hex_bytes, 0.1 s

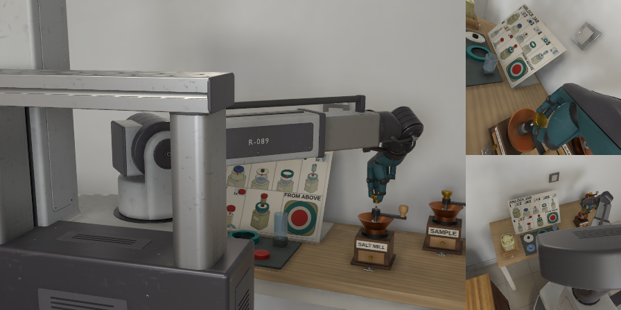R 374 410 1447, 0 100 0, -12 0 99, 20, tips 15 30 122, 24 64 123, 6 65 123, -8 28 64, -17 31 56. Base. Camera 594, 0 21 98, 100 0 0

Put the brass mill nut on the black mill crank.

800800841800800800F10800800800800800800800800800800800800800800800800800800
